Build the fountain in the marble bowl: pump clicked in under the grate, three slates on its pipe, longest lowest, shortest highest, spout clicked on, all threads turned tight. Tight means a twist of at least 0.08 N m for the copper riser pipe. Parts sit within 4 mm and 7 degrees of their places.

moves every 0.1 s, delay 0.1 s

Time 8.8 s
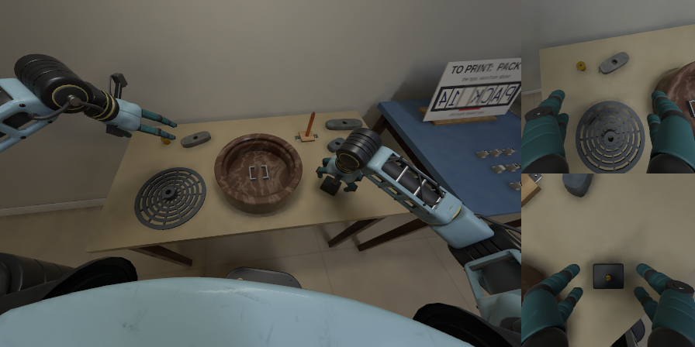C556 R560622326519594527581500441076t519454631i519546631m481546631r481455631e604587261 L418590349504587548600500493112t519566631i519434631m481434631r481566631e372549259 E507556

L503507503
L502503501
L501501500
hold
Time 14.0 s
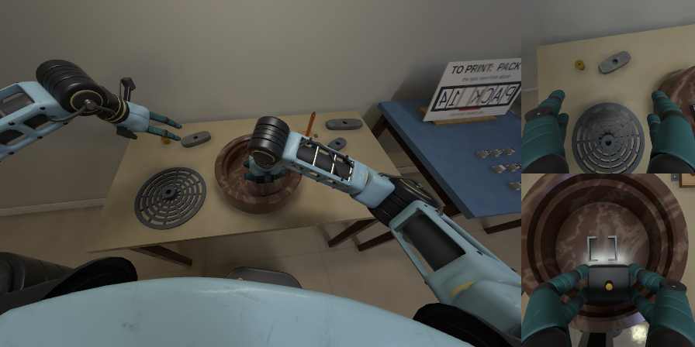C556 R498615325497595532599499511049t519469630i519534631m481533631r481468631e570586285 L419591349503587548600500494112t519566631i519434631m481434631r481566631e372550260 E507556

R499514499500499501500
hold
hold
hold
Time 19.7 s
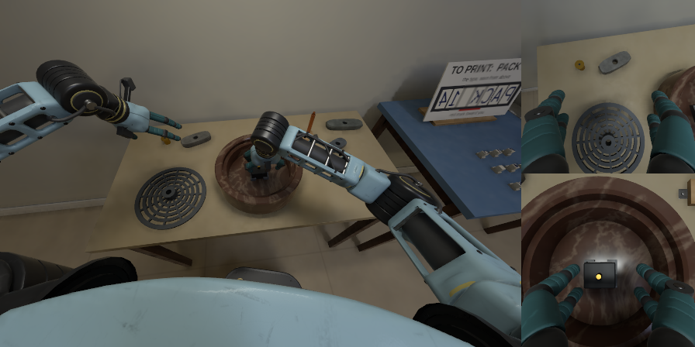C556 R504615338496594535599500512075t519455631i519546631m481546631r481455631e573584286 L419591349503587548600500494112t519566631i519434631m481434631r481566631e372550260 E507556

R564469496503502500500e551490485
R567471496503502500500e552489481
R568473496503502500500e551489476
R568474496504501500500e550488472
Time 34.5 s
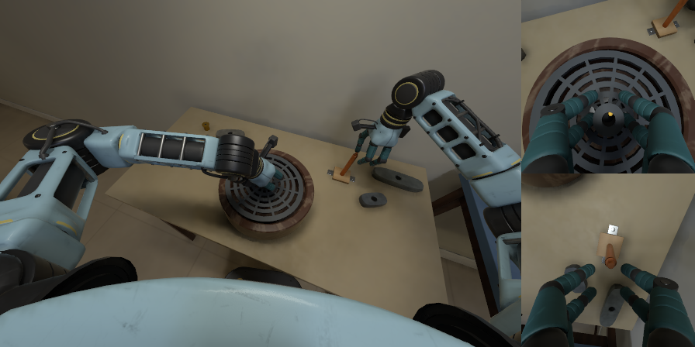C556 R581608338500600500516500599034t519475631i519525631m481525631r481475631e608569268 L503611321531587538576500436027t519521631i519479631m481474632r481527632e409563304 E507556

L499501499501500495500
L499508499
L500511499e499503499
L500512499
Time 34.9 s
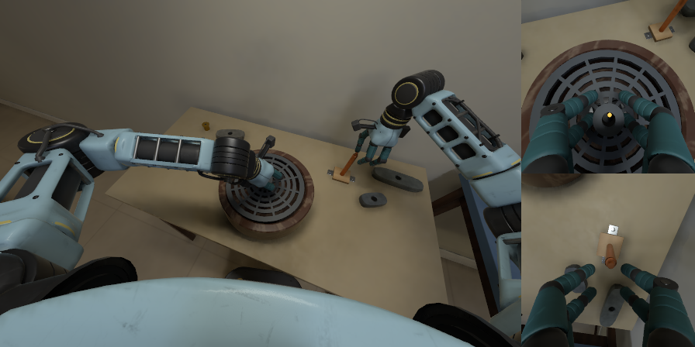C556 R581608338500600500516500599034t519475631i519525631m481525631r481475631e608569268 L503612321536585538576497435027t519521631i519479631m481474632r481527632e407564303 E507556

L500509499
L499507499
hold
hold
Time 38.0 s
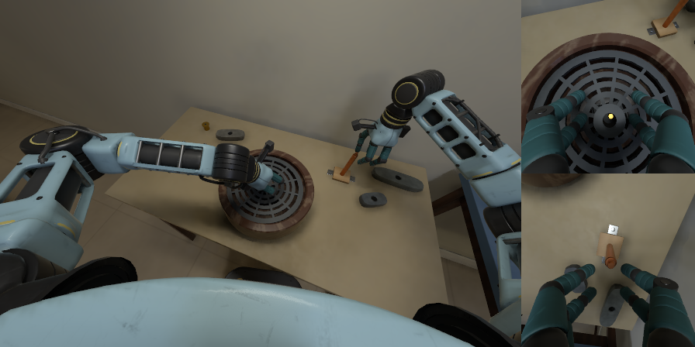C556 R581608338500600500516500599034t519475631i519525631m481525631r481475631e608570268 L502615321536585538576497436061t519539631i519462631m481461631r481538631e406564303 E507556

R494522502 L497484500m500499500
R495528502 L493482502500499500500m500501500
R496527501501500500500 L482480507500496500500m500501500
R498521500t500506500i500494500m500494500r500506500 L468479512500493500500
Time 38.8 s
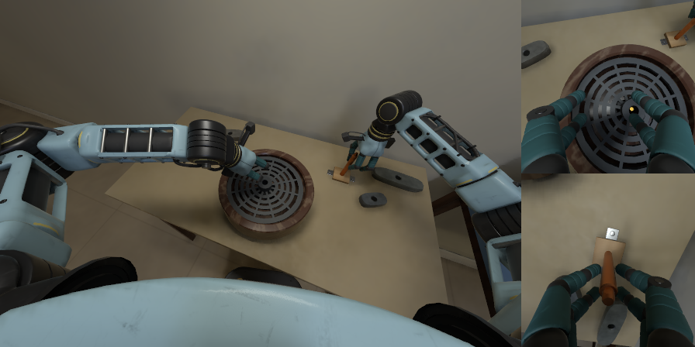C556 R580621340500600500516500599013t519486631i519515631m481515631r481485631e607573268 L486603329530586542584497445061t519539631i519462631m481461631r481539631e392557294 E507556

Rt500524486i500464477m500466478r500534478 L438481524500487502500
Rt500531480i500457466m500461469r500539469 L437482524500487502500
Rt500529481m500467472r500533472 L437482524499486501500
Rt500529482i500457466m500467472 L436483523499486501500
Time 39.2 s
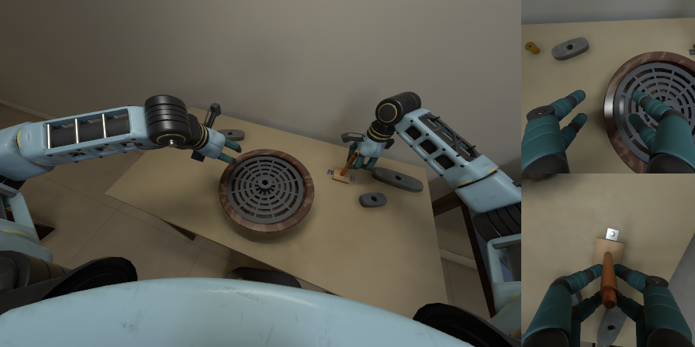C556 R579621340500600500516500599009t519488629i519513630m481505627r481495627e607573268 L465597337523586545591498458061t519539631i519462631m481461631r481539631e381553281 E507556

L437483523499486502500
L437485523499486502500
L442487521500487502500
L449490517500489501500
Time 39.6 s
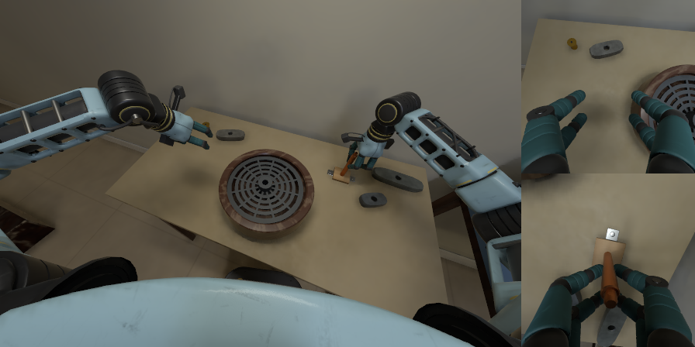C556 R579621340500600500516500599009t519488629i519513630m481505627r481495627e607573268 L442591347513587547597499475061t519539631i519462631m481461631r481539631e376551272 E507556

L461493512500492501500
L473496508500494501500
L485498505
L492499502500498501500
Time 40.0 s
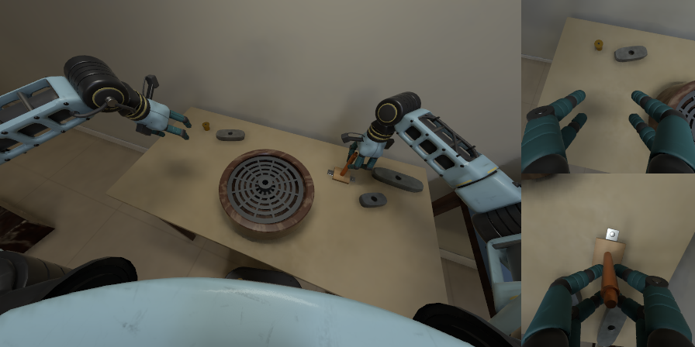C556 R580621340500600500516500599009t519488629i519513630m481505627r481495627e607573268 L432590350509587548598499482061t519539631i519462631m481461631r481539631e374551268 E507556

L497500500
hold
hold
hold
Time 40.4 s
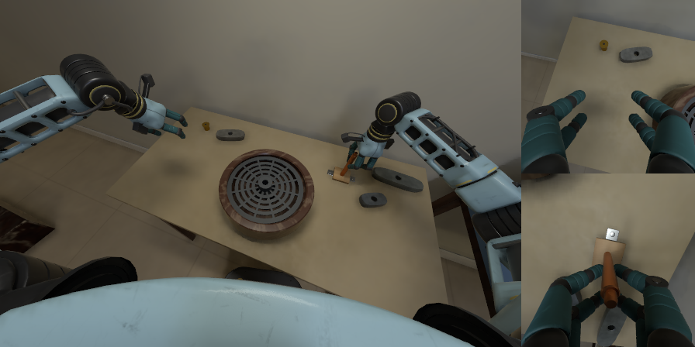C556 R579621340500600500516500599009t519488629i519513630m481505627r481495627e607573268 L430590351508588548599500483061t519539631i519462631m481461631r481539631e374551268 E507556

L500499499
R500498499
R500494499
R500487499
R498479498500499500500
R494472498500496500500
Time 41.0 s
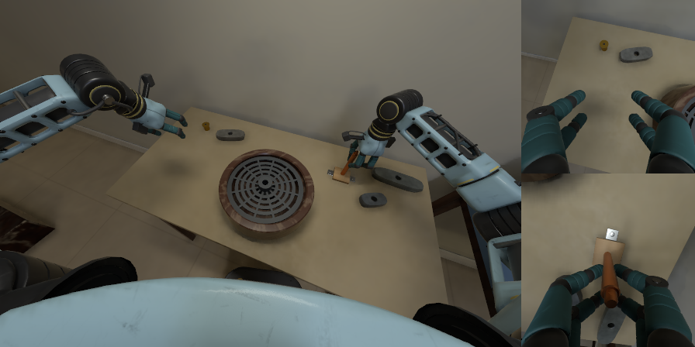C556 R579618339500600500516500599009t519488629i519513630m481505627r481495627e607572268 L430590351508588548599500483061t519539631i519462631m481461631r481539631e374551268 E507556

R481465496500486500500
R467461494500474500500
R453463492500463500500e490484518
R444469491500456500500e488478521
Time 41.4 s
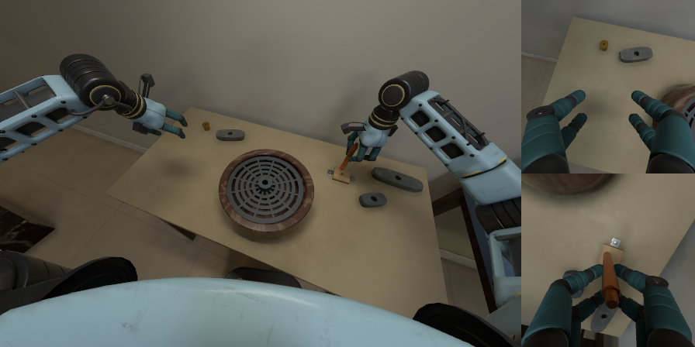C556 R570606338500600501491499600009t519488629i519513630m481505627r481495627e605569272 L430590351508588548599500483061t519539631i519462631m481461631r481539631e374551268 E507556

R439475490499453500500e484476524
R438480489499451500500e481478524
R438483489499451500500e477478525
R437486489499450501500t500528483i500457464
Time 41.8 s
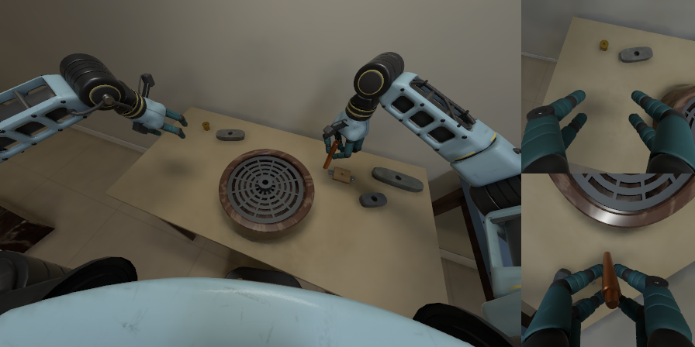C556 R550598335501600500440500580009t519488629i519513630m481505627r481495627e600561280 L430590351508588548599500483061t519539631i519462631m481461631r481539631e374551268 E507556

R437488489500451501500e469482525
R437490489500451501500e466483524
R437492489500451501500e464486522
R437494489500451501500
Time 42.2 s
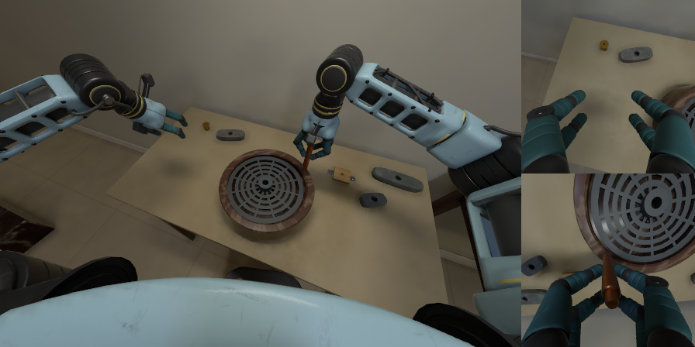C556 R528595332500600500406500535009t519488629i519513630m481505627r481495627e589556288 L430590351508588548599500483061t519539631i519462631m481461631r481539631e374551268 E507556

R437495489500451501500
R439496489500451500500
R443498489500454500500
R449499490500459501500
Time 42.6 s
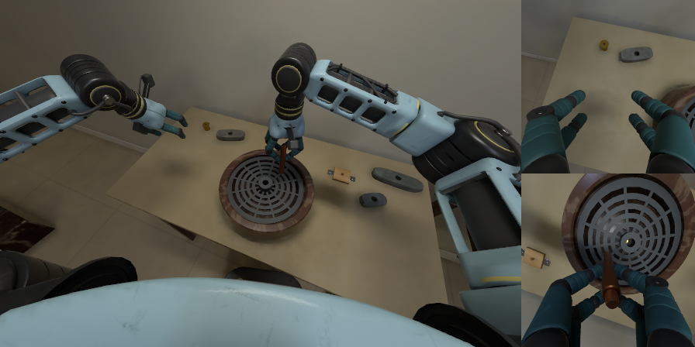C556 R505594329501600499404500473009t519488629i519513630m481505627r481495627e574554294 L430590351508588548599500483061t519539631i519462631m481461631r481539631e375551268 E507556

R461501492500469501500
R474501494501479501500
R486502496501488501500
R493501498501493501500
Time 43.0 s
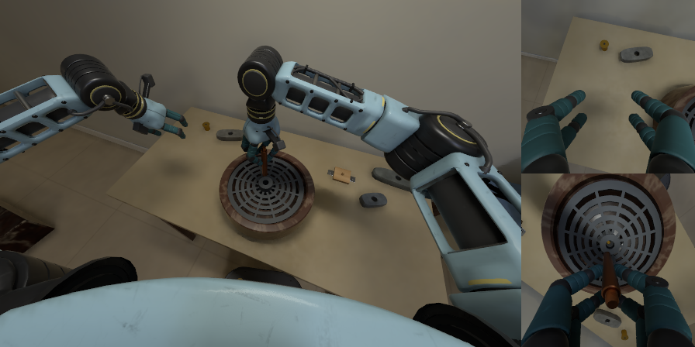C556 R496595327500600500413500450009t519488629i519513630m481505627r481495627e565554296 L430590351508588548599500483061t519539631i519462631m481461631r481539631e375551268 E507556

R497501499
R499500499
hold
hold
hold
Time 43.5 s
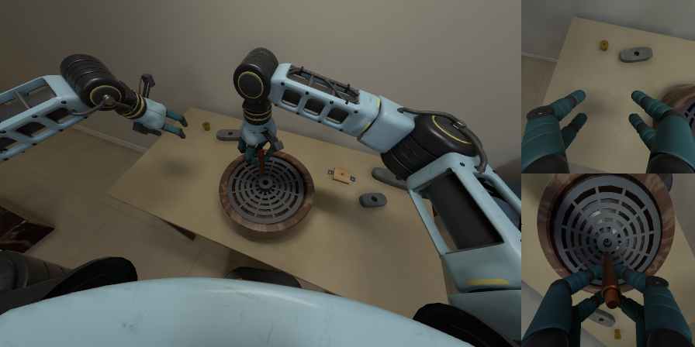C556 R495595327500600500414500448009t519488629i519513630m481505627r481495627e564554296 L430590351508588548599500483061t519539631i519462631m481461631r481539631e375551268 E507556

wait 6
R502499498
hold
hold
hold
hold
R501500498
R503500497499500500500
R504500495
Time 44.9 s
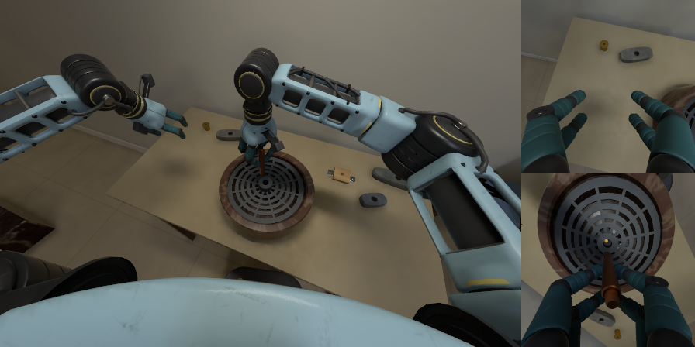C556 R496595327500600500414500448009t519488629i519513630m481505627r481495627e565554296 L430590351508588548599500483061t519539631i519462631m481461631r481539631e375551268 E507556

R505500494499500501500
R505501493
R505501493499500501500
R505501494499500501500
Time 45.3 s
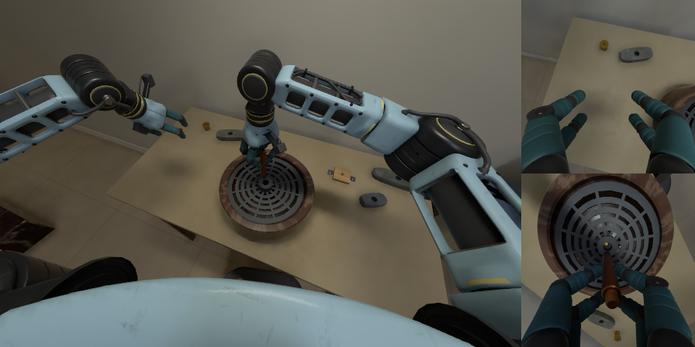C556 R497595326499600499414499448009t519488629i519513630m481505627r481495627e567555296 L430590351508588548599500483061t519539631i519462631m481461631r481539631e375551268 E507556

R505501494498500501500t500527484i500456463
R505502494
R504503494499500501500
R503504495
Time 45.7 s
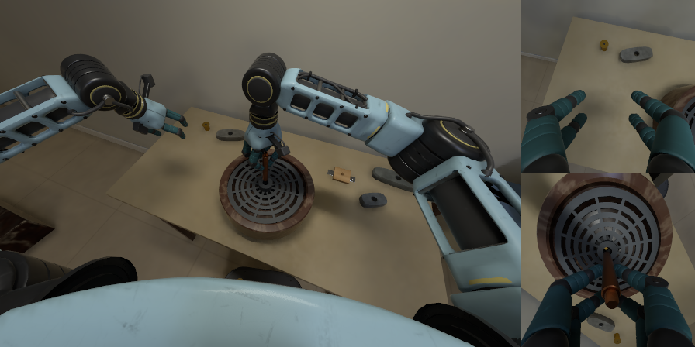C556 R498596324498600497414497448009t519488629i519513630m481505627r481495627e569556295 L430590351508588548599500483061t519539631i519462631m481461631r481539631e375551268 E507556

R502505497
R502506498
R502506499
R501506499
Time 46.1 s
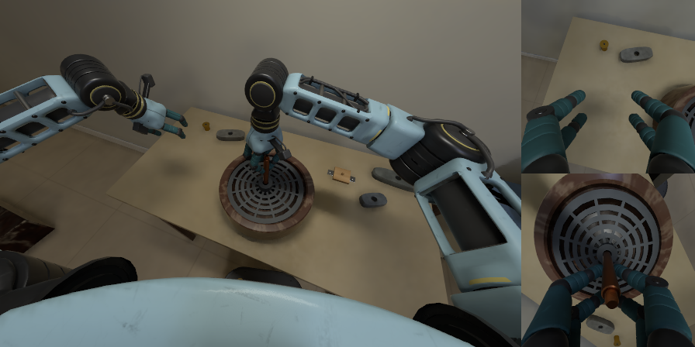C556 R499598323497600497414496448009t519488629i519513630m481505627r481495627e570557295 L430590351508588548599500483061t519539631i519462631m481461631r481539631e375551268 E507556

R501507499
R501507499
R501506499500500501500
R501505499
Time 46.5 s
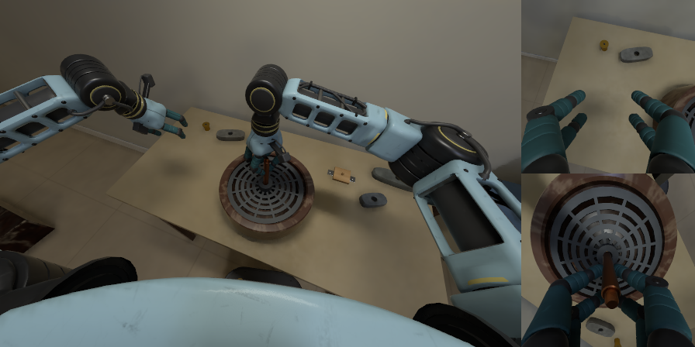C556 R499601323497600497414496448009t519488629i519513630m481505627r481495627e570558295 L430590351508588548599500483061t519539631i519462631m481461631r481539631e375551268 E507556

R501505498
R501505498e501499500
R501505499
R501505499
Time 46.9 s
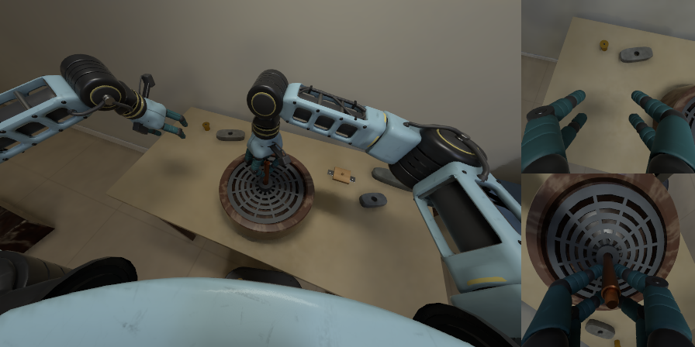C556 R499603323497600497414496448009t519488629i519513630m481505627r481495627e571559295 L430590351508588548599500483061t519539631i519462631m481461631r481539631e375551268 E507556

R500506499
R500506499
R501506499
R501506499
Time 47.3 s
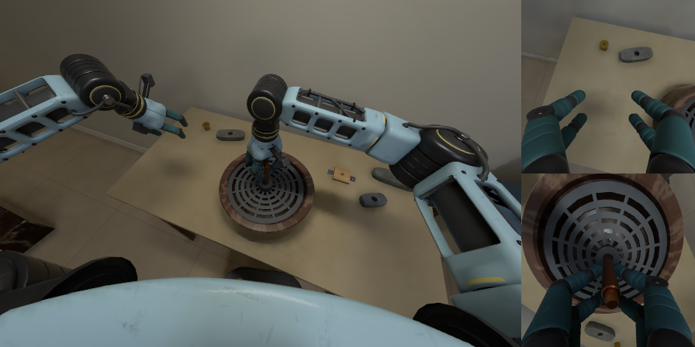C556 R499605323497600497414495448009t519488629i519513630m481505627r481495627e571559295 L430590351508588548599500483061t519539631i519462631m481461631r481539631e375551268 E507556

R501506499
R501499499
hold
hold
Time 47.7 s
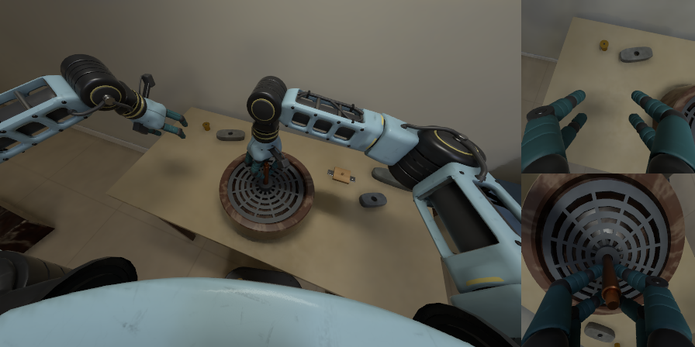C556 R499605323497600497414495448009t519488629i519513630m481505627r481495627e571559295 L430590351508588548599500483061t519539631i519462631m481461631r481539631e375551268 E507556

hold
hold
hold
R501496499
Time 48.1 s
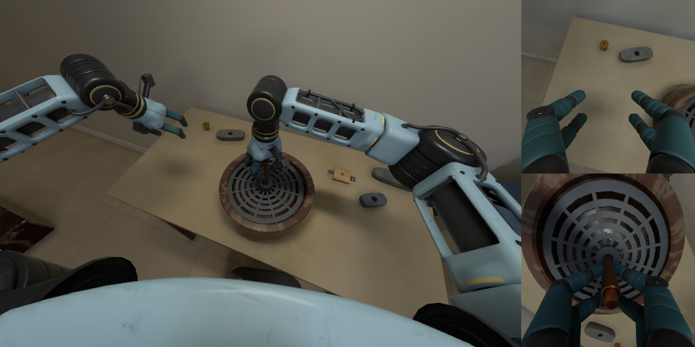C556 R499605323497600497414495448009t519488629i519513630m481505627r481495627e571559295 L430590351508588548599500483061t519539631i519462631m481461631r481539631e375551268 E507556

R501491499
R501487499
R501484498
R501483498
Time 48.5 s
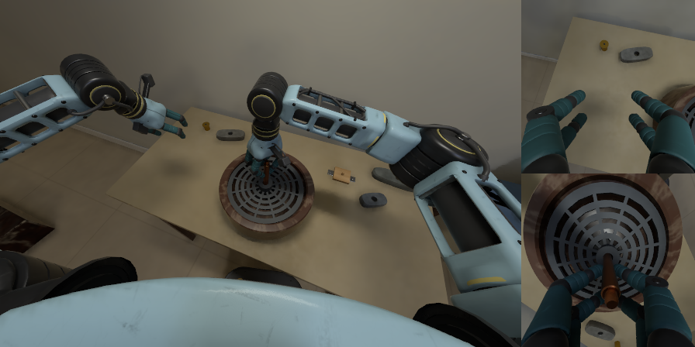C556 R499602323496600497414495448009t519488629i519513630m481505627r481495627e571558295 L430590351508588548599500483061t519539631i519462631m481461631r481539631e375551268 E507556

R500483499
R497485503501500499500
R494488507502500498500
R493491509502500498500
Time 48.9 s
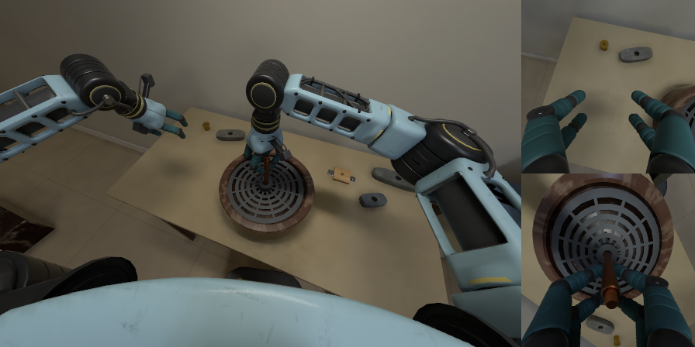C556 R498597324497600498414496448009t519488629i519513630m481505627r481495627e569555296 L430590351508588548599500483061t519539631i519462631m481461631r481539631e375551268 E507556

R494494508502500498500
R496496506
R497497503502500499500
R499498501
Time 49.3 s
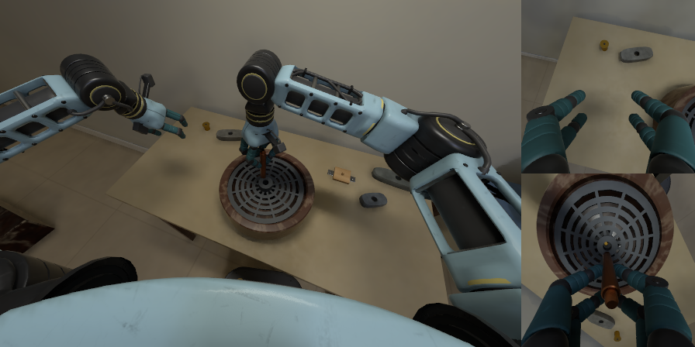C556 R496595327499600499414499448009t519488629i519513630m481505627r481495627e565554296 L430590351508588548599500483061t519539631i519462631m481461631r481539631e375551268 E507556

hold
hold
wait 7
R503500497
R504500495499500501500t500527485i500456462
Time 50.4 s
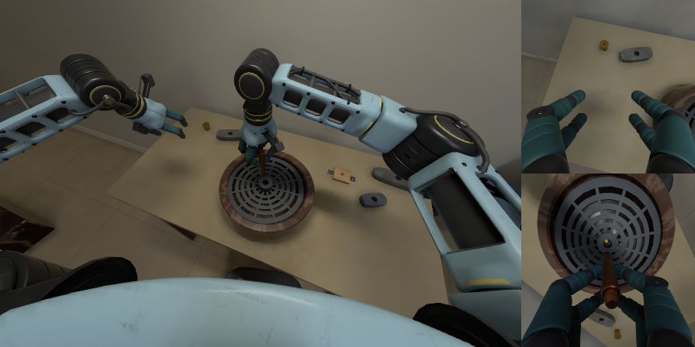C556 R496595327500600500414500448009t519488629i519513630m481505627r481495627e565554296 L430590351508588548599500483061t519539631i519462631m481461631r481539631e375551268 E507556

R505500494
R505500494499500501500
R504501494499500501500
R504501494498500501500
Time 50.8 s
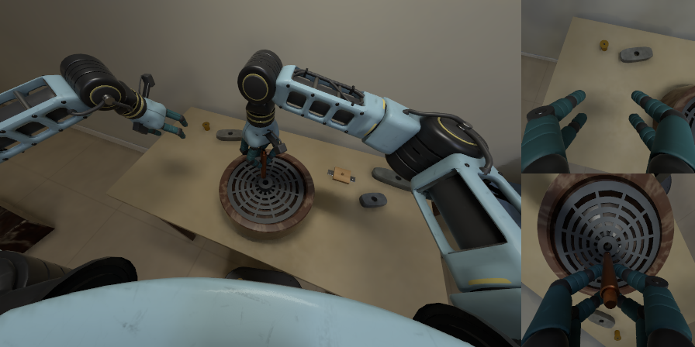C556 R497595326499600499414499448009t519488630i519512630m481505627r481495627e567554296 L430590351508588548599500483061t519539631i519462631m481461631r481539631e375551268 E507556

R505501494
R505502494499500501500
R504503494499500501500
R503504495
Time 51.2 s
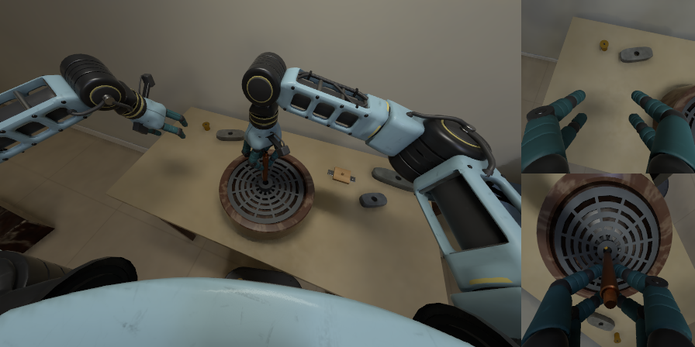C556 R498596324497600498414497448009t519488630i519512630m481505627r481495627e569556295 L430590351508588548599500483061t519539631i519462631m481461631r481539631e375551268 E507556

R503505497
R502506498
R501506499
R501506499
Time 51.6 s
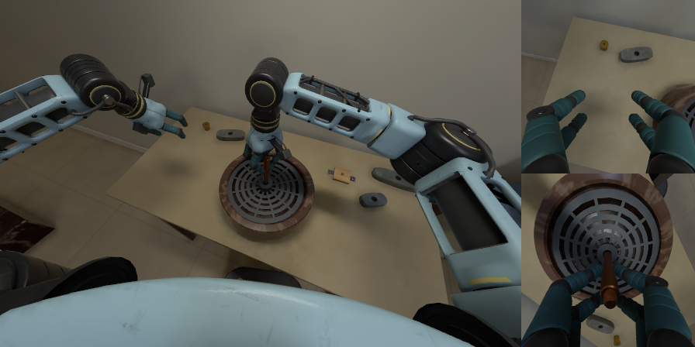C556 R499598323497600497414496448009t519488630i519512630m481505627r481495627e570557295 L430590351508588548599500483061t519539631i519462631m481461631r481539631e375551268 E507556

R501507499
R501507499
R502506498
R503506498
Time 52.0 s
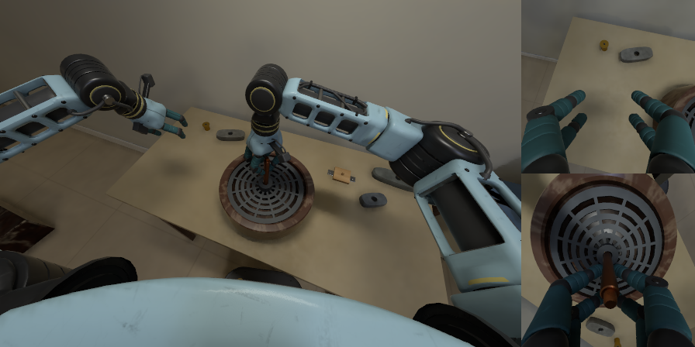C556 R499601323497600497414496448009t519488630i519512630m481505627r481495627e570558295 L430590351508588548599500483061t519539631i519462631m481461631r481539631e375551268 E507556

R504506499
R504506499
R503506499
R502507499
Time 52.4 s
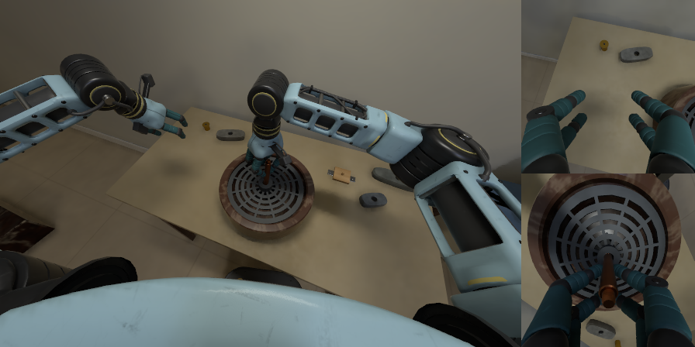C556 R500602323497600497414496448008t519488630i519512630m481505627r481495627e571559295 L430590351508587548599500483061t519539631i519462631m481461631r481539631e375551268 E507556

R501499499
hold
hold
hold
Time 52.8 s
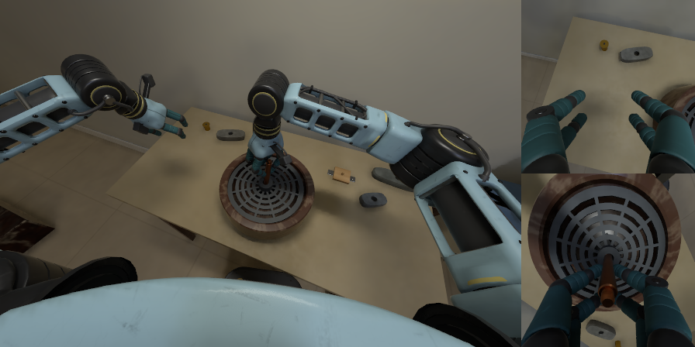C556 R500602323497600497414496449009t519488630i519512630m481505627r481495627e571559295 L430590351508588548599500483061t519539631i519462631m481461631r481539631e375551268 E507556

hold
hold
hold
R502499499500500499500
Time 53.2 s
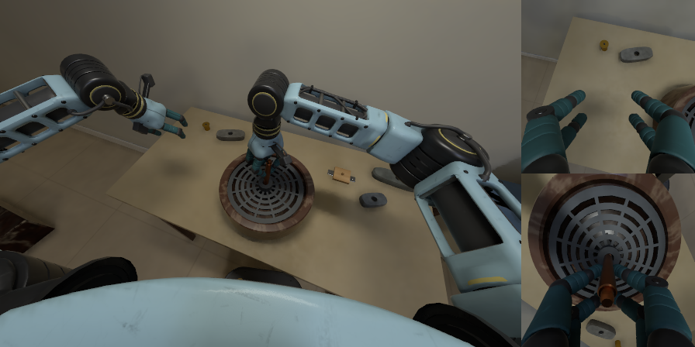C556 R500602323497600497414496448009t519487630i519512630m481505627r481495627e571559295 L430590351508587548599500483061t519539631i519462631m481461631r481539631e375551268 E507556

hold
R501498499500500498500
R501498499501500498500
R501498499501500497500
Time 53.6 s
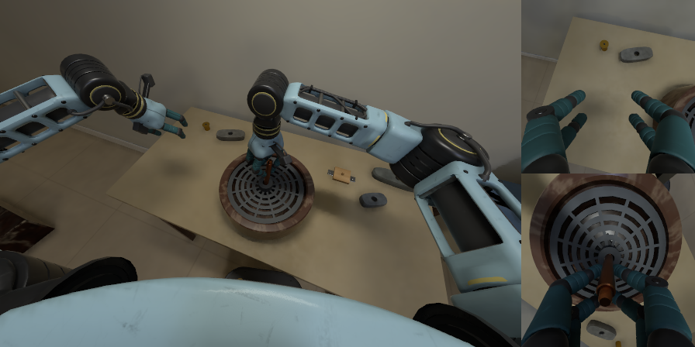C556 R500602323499600497414498448009t519487630i519512630m481505627r481495627e570558295 L430590351508588548599500483061t519539631i519462631m481461631r481539631e375551268 E507556

R501498498
R501498498500500498500
R501498499500500498500
hold
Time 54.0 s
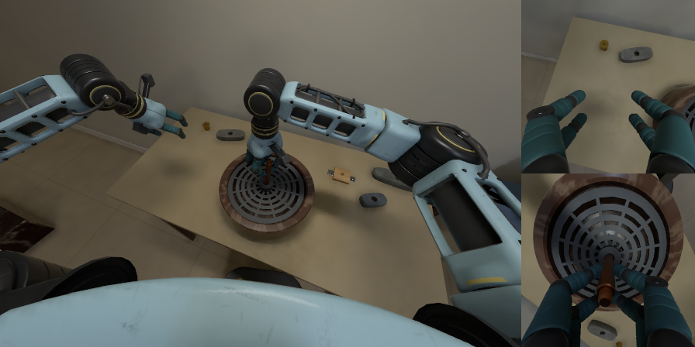C556 R500601323501600498414500448009t519487630i519512630m481505627r481495627e569558295 L430590351508588548599500483061t519539631i519462631m481461631r481539631e375551268 E507556

hold
hold
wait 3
R501500498500500499500
R500501498501500499500
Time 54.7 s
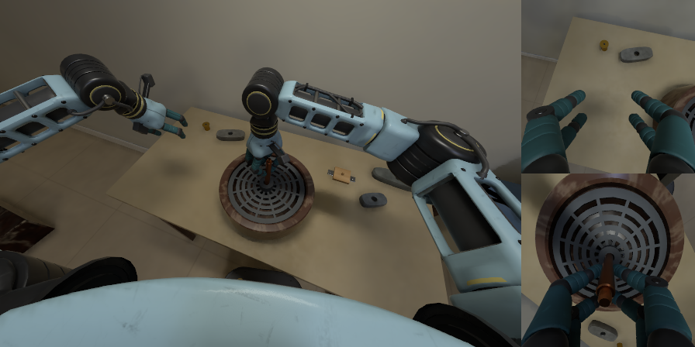C556 R500601323502600498414501448009t519487630i519512630m481505627r481495627e569557295 L430590351508588548599500483061t519539631i519462631m481461631r481539631e375551268 E507556

R499501498501500498500
R499502499
R500504499501500499500
R501506499
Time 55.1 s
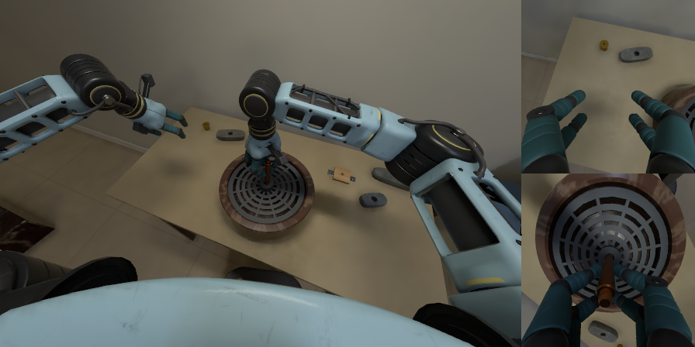C556 R499602323504600499414503449009t519487630i519512630m481505627r481495627e568557295 L430590351508588548599500483061t519539631i519462631m481461631r481539631e375551268 E507556

R501507499
R501506499
R501506499
R501506498
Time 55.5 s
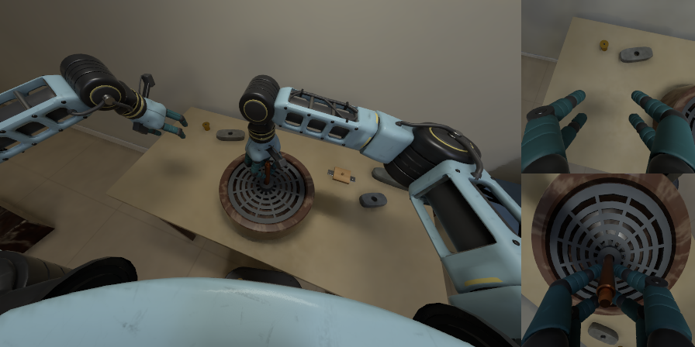C556 R499605323504600499414503449009t519487630i519512630m481505627r481495627e568559295 L430590351508588548599500483061t519539631i519462631m481461631r481539631e375551268 E507556

R501506498
R501505499
R501503499
hold
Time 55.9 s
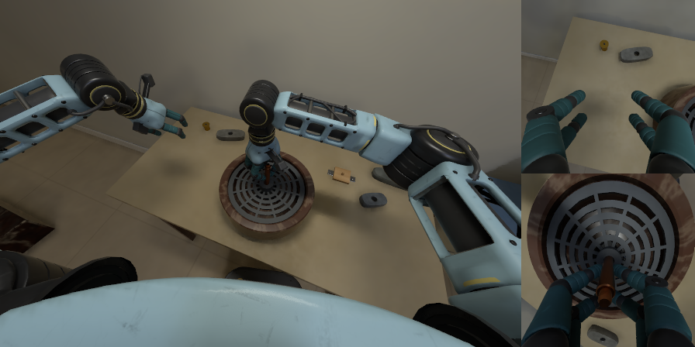C556 R499606323504600499414503449009t519487630i519512630m481505627r481495627e568560295 L430590351508587548599500483061t519539631i519462631m481461631r481539631e375551268 E507556

hold
R503501501500513500500
R506501502500528500500
R509501502500545500500
